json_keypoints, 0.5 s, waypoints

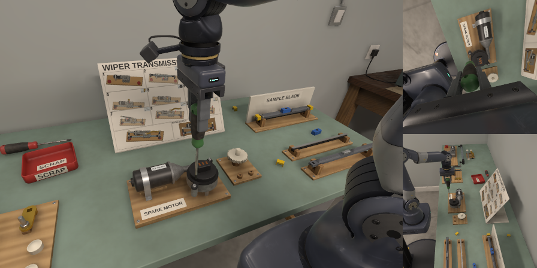R 340 189 1124, 0 -1 -100, 100 2 0, 32. Base. Camera -22 348 1359, 75 -35 -56, -40 -92 4
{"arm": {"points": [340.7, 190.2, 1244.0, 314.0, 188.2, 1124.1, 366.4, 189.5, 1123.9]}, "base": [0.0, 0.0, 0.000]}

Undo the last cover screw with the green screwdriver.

{"arm": {"points": [340.1, 191.5, 1234.4, 318.1, 189.8, 1114.5, 361.8, 190.6, 1114.4]}}
